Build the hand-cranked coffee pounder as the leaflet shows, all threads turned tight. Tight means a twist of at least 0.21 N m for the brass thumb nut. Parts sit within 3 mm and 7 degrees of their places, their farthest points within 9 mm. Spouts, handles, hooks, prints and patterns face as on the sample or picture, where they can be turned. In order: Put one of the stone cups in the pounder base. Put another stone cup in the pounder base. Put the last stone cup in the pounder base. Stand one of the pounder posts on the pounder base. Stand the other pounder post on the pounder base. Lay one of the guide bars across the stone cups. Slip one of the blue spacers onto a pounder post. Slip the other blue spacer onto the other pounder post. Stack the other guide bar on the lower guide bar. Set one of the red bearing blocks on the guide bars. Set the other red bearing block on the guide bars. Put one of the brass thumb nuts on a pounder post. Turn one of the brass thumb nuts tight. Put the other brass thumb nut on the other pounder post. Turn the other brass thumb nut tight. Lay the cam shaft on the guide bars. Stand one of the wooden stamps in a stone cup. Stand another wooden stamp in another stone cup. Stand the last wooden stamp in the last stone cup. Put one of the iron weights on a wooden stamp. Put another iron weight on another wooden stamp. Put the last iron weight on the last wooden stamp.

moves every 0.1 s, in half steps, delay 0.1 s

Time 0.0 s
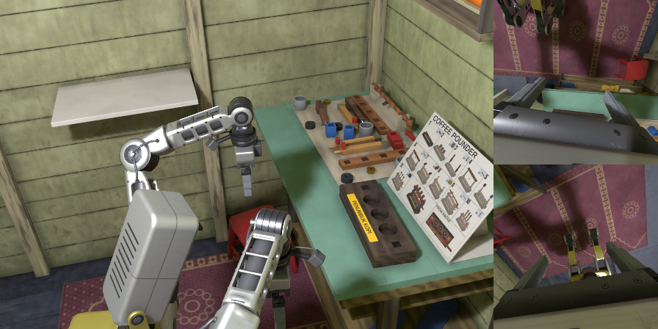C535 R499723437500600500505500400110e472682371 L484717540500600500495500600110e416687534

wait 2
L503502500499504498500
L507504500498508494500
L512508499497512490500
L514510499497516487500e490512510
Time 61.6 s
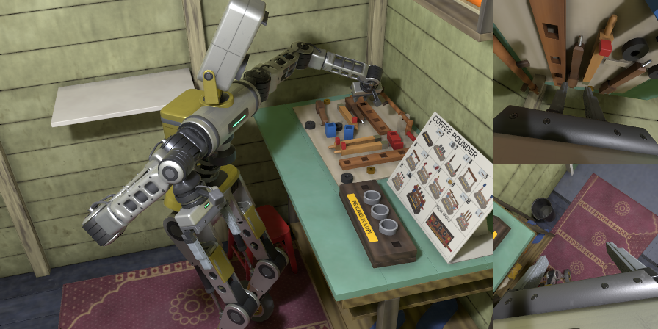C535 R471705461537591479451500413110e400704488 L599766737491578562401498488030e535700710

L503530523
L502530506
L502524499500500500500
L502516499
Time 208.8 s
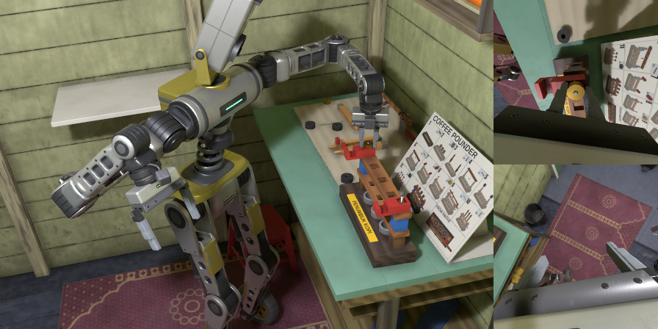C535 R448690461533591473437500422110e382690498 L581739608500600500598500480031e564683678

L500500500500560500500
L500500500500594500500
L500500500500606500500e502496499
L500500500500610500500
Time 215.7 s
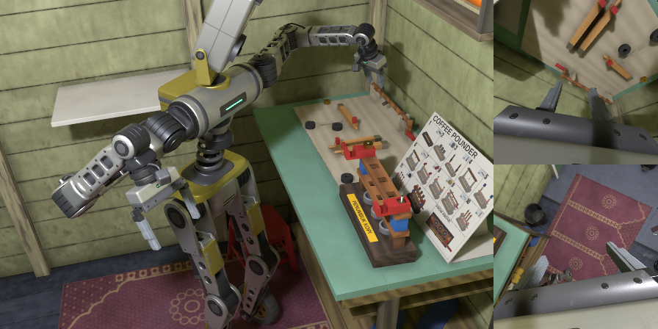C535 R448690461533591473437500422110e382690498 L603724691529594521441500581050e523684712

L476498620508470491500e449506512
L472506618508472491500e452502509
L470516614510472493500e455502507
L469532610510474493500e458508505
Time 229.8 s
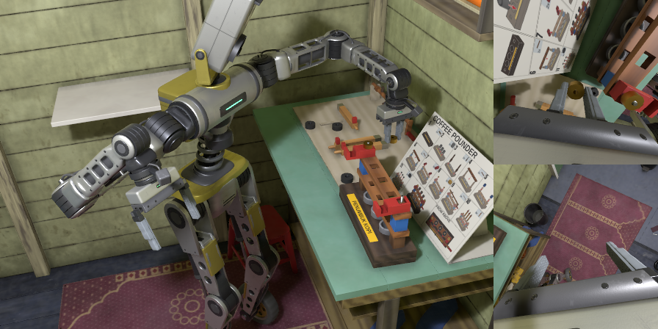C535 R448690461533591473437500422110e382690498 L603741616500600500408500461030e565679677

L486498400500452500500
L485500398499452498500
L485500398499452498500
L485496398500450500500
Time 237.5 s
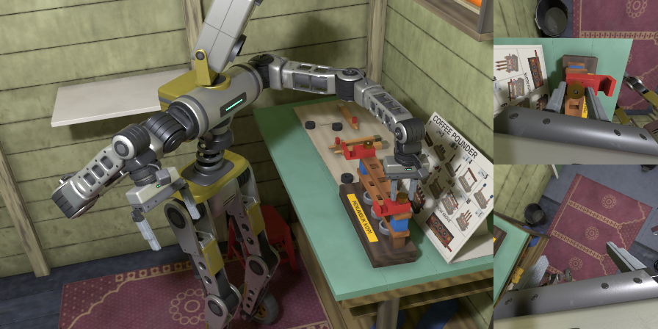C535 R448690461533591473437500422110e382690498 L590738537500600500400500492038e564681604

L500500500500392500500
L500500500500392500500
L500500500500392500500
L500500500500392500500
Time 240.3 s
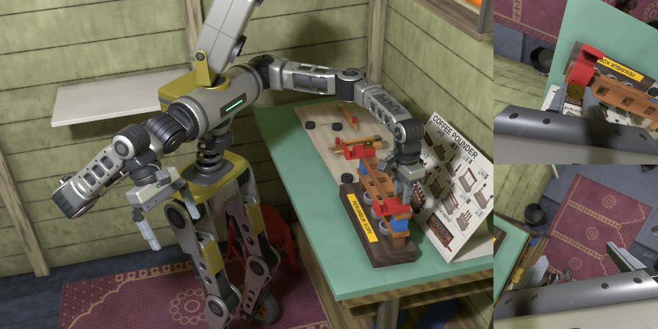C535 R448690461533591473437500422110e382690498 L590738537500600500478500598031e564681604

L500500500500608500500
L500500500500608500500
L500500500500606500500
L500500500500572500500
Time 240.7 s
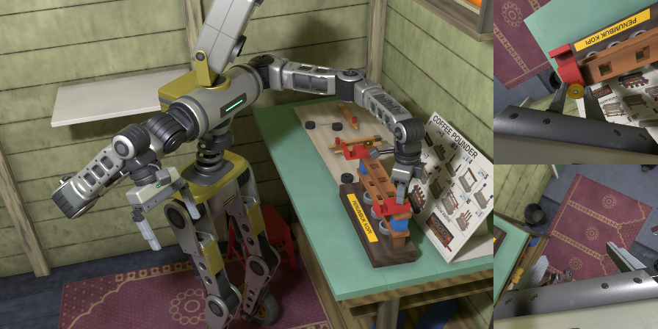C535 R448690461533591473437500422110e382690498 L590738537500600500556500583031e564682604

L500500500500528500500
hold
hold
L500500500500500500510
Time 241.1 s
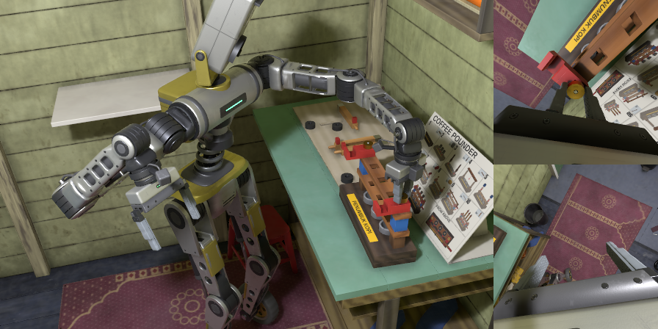C535 R448690461533591473437500422110e382690498 L590738537500600500580500560031e564682604

L500500500500500500507
hold
hold
L500500500500482500500
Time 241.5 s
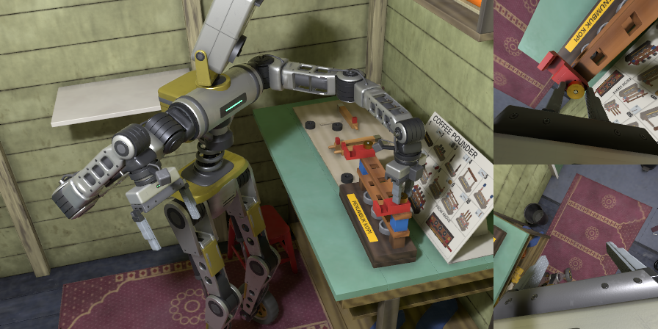C535 R448690461533591473437500422110e382690498 L590738537500600500580500560038e564682604

L500500500500440500500
L500500500500406500500
L500500500500394500500
L500500500500392500500
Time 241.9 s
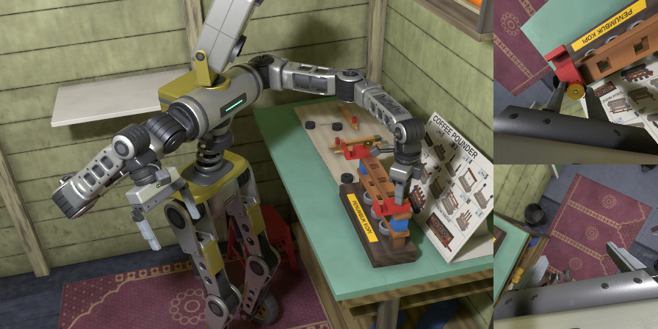C535 R448690461533591473437500422110e382690498 L591738537500600500558500581038e564682604

L500500500500392500500
L500500500500392500500
L500500500500392500500
L500500500500392500500
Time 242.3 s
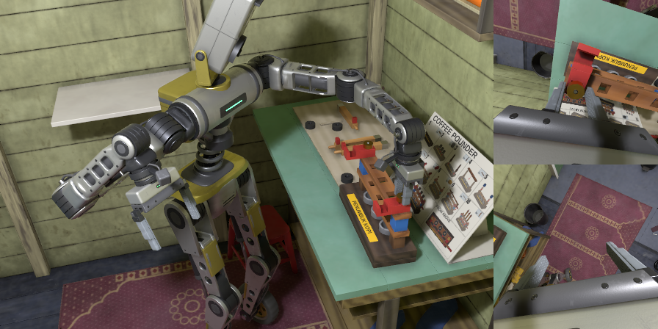C535 R448690461533591473437500422110e382690498 L590738537500600500470500595038e564682604

L500500500500392500500e499490498
L500500500500392500500
L500500500500392500500
L500500500500392500500
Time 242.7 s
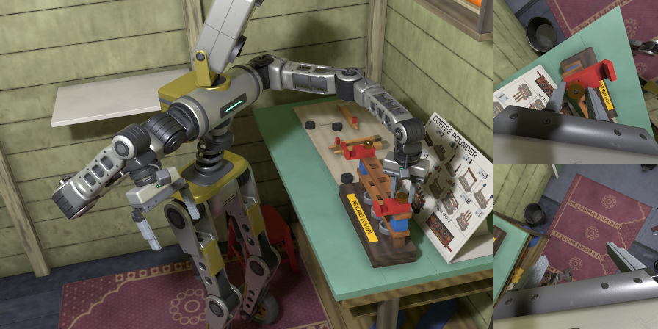C535 R448690461533591473437500422110e382690498 L590738537500600500410500543038e564680604

L500500500500392500500
L500500500500392500500
L500500500500392500500
L501500502500392500500
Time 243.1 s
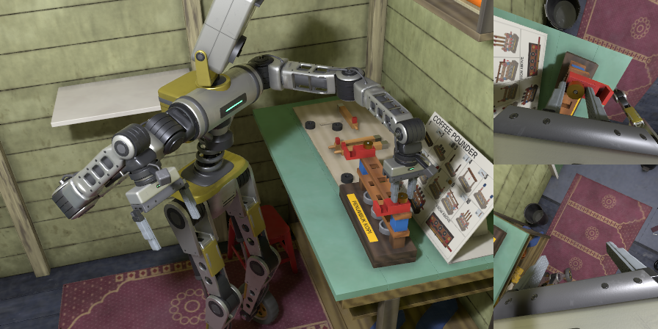C535 R448690461533591473437500422110e382690498 L590738537500600500407500463038e564680604

L500500500500392500500
L500500500500390500500
L500500500500392500500
L500500500500392500500
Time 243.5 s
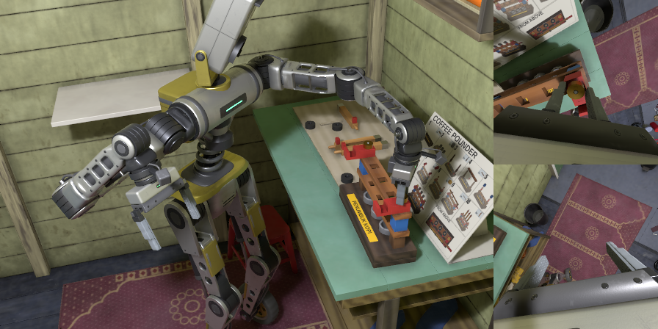C535 R448690461533591473437500422110e382690498 L590738537500600500464500407038e564680604

L500500500500392500500
L500500500500408500490
L500500500500450500500
hold
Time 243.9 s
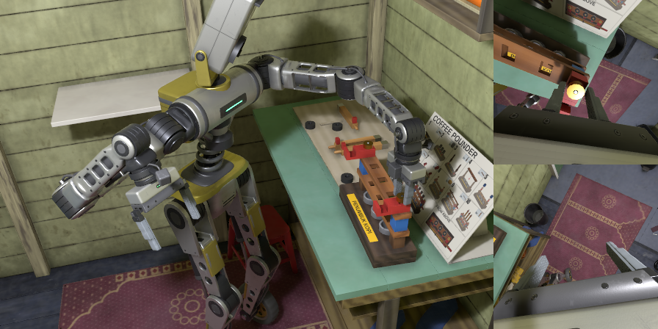C535 R448690461533591473437500422110e382690498 L591738537500600499540499408031e564679604

hold
L500500500500518500497
L500500500500560500500
L500500500500594500500
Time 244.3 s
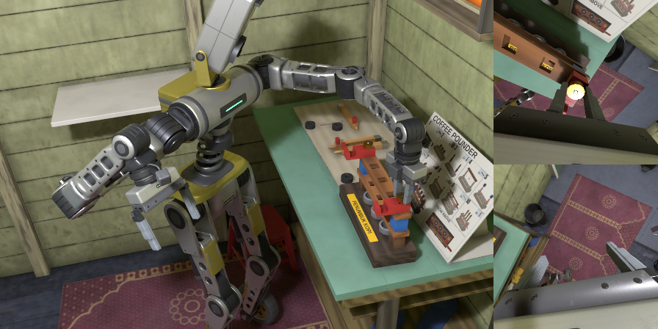C535 R448690461533591473437500422110e382690498 L591738537500600499541499409031e564679604

L500500500500606500500
L498500501500608500500
L498500501500608500500
L500500500500608500500
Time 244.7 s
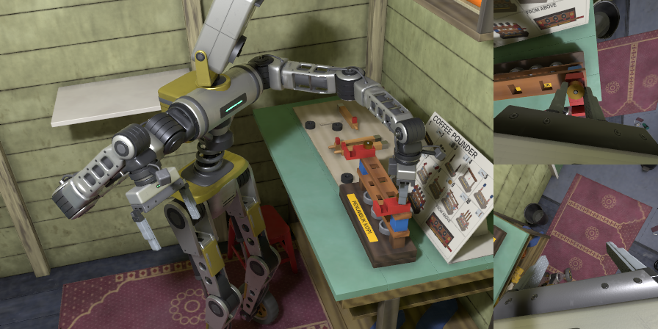C535 R448690461533591473437500422110e382690498 L591738537500600499467499406031e564680604

L500500500500610500500
L500500500500610500500
L500500500500608500500
L500500500500608500500
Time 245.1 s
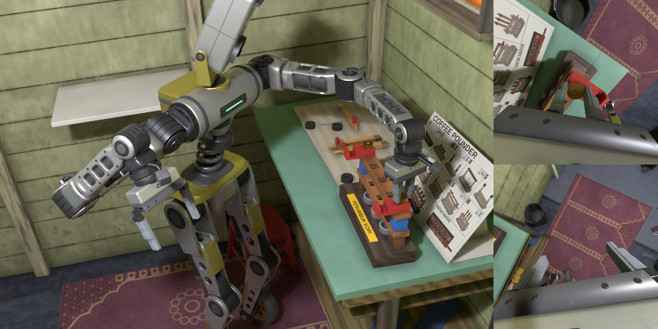C535 R448690461533591473437500422110e382690498 L590738537500600500413499451031e564681604

L500500500500608500500
L500500500500608500500
L500500500500608500500
L500500500500608500500
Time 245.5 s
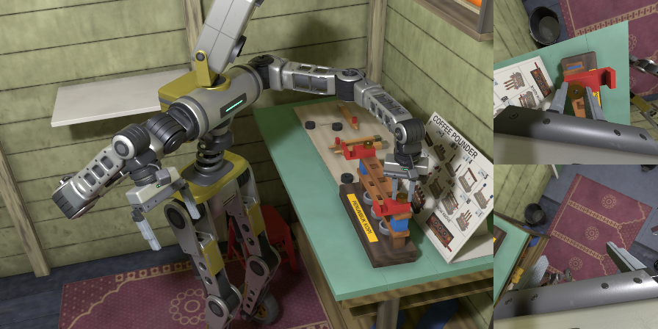C535 R448690461533591473437500422110e382690498 L590738537500600500405500531031e564681604

L500500500500608500500
L500500500500608500500
L500500500500608500500
L500500500500608500500
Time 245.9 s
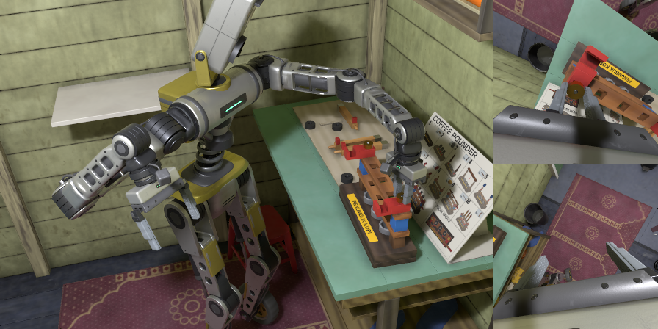C535 R448690461533591473437500422110e382690498 L590738537500600500467500595031e564682604

L500500500502610499500
L500500500502610499500
L500500500500608500500
L500500500500590500500
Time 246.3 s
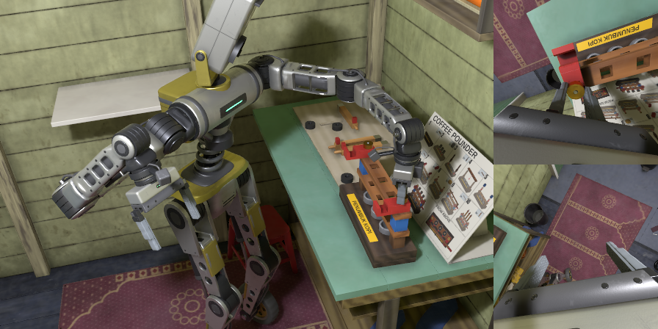C535 R448690461533591473437500422110e382690498 L590738537501600500548500588031e564682604

L500500500500550500500
hold
hold
L500500500500500500508
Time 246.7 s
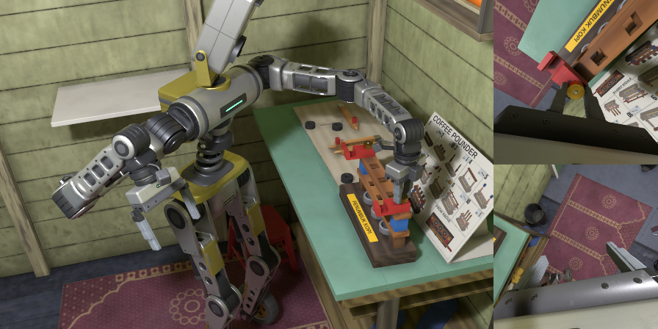C535 R448690461533591473437500422110e382690498 L590738537500600499580500560031e564682604

hold
L500500500500496500500
L500500500500462500500
L500500500500420500500
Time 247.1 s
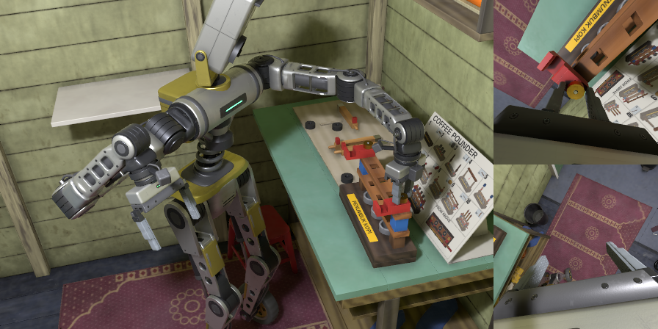C535 R448690461533591473437500422110e382690498 L590738537500600499579500561039e564682605

L500500500500398500500
L500500500501392502500
L500500500501392502500
L500500500500392500500e500494500
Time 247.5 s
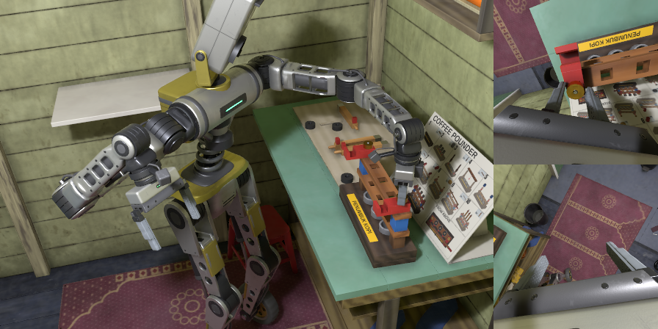C535 R448690461533591473437500422110e382690498 L590738537500600500521500598039e564682604

L500500500499392498500
L500500500500392500500
L500502500500392500500
L500500500500392500500
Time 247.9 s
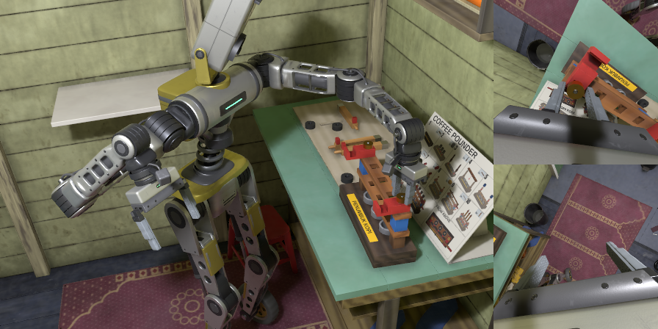C535 R448690461533591473437500422110e382689498 L590738537500600500443500582039e564681604

L501500502500392500500
L501500502500392500500
L500500500500392500500
L500500500500392500500
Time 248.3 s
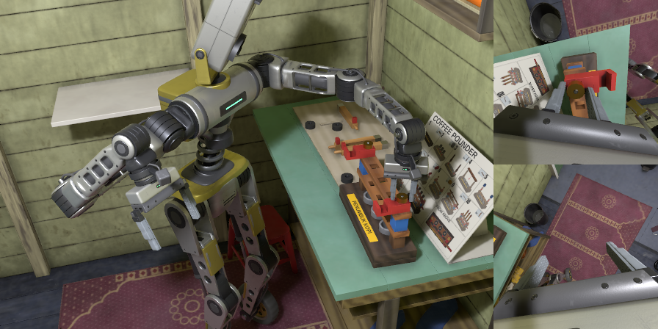C535 R448690461533591473437500422110e382689498 L590738537500600500401500514039e564681604

L500500500500392500500
L500500500500392500500
L500500500500392500500
Re502500499 L500500500500392500500e500490500
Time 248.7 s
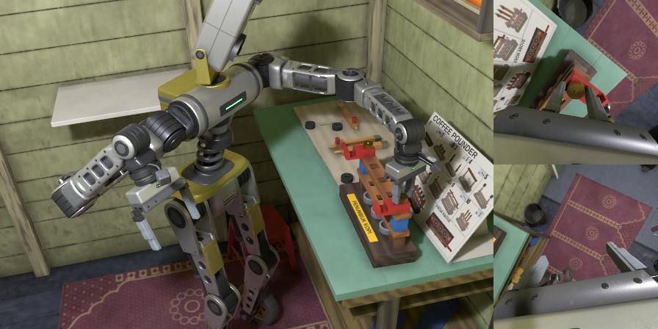C535 R448690461533591473437500422110e382689498 L590738537499600500423500437039e564681604

L500500500500392500500
L499498498500392500500
L500500500500392500500
L500500500500394500489
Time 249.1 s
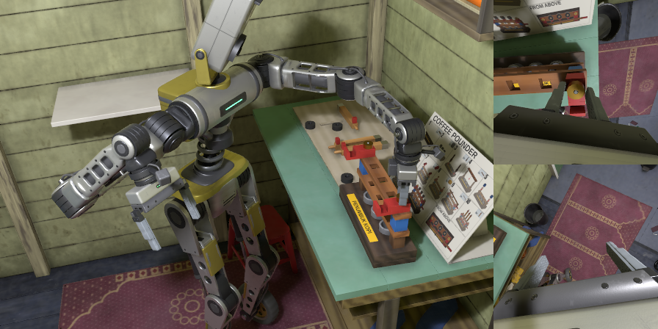C535 R448690461533591473437500422110e382690498 L590738537500600500494500400039e564680604

L500500500500428500500
hold
L500500500500532500500
L500500500500582500496
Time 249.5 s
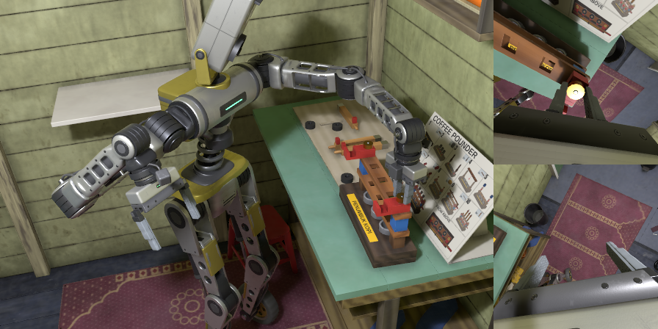C535 R448690461533591473437500422110e382690498 L590738537500600499545500411031e564679604

L500500500500604500500
L500500500500608500500
L500500500500608500500
L500500500500608500500
